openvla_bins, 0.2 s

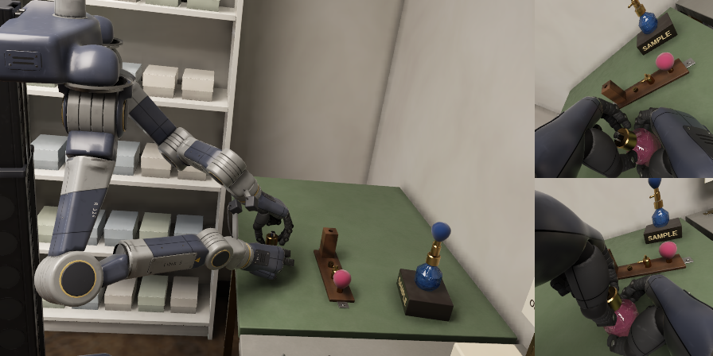R 4 195 1277, 2 22 98, 99 14 -5, 52, tips 16 14 124, 24 81 125, 6 81 125, -10 43 55, -22 42 50. L 10 153 1264, -5 88 48, -94 12 -32, 32, tips 15 -23 124, 24 -71 125, 6 -70 125, -10 -40 66, -22 -40 59. Base. Camera 697, 11 -92 -38

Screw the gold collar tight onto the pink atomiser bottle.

128 128 128 128 128 128 99 128 128 128 128 128 128 128 128 128 128 128 128 128 128 128 128 128 128 128 128 128 67 128 125 128 128 132 128 128 131 128 128 128 128 129 129 128 128 128 128
